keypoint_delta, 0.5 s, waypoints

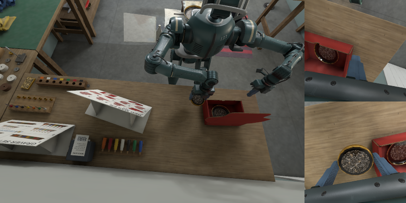R 309 789 345, 0 100 -9, 100 0 -1, 86. L 642 779 369, -16 98 -15, 99 16 -2, 0. Base. Camera 906, 2 93 37, 100 -2 0

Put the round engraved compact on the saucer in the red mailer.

R683509428512501498492500499 L500500500500500500500500500 B500500500
